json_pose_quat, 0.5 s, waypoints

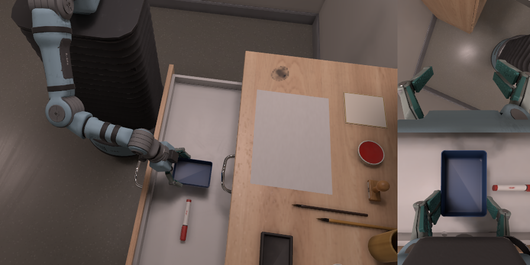R 428 -498 62, 47 -1 -88, -1 -100 0, 89. L 546 219 205, 15 -20 -97, -90 -43 -5, 120. Camera 520 -839 1108, -5 42 -90, 99 14 1
{"right": {"position": [0.428, -0.498, 0.062], "rotation": [0.003, 0.970, -0.003, 0.243], "gripper": 0.089}, "left": {"position": [0.546, 0.219, 0.205], "rotation": [0.043, 0.836, -0.534, 0.117], "gripper": 0.120}}

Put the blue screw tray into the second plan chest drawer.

{"right": {"position": [0.428, -0.498, 0.051], "rotation": [0.003, 0.970, -0.003, 0.244], "gripper": 0.079}, "left": {"position": [0.545, 0.219, 0.194]}}
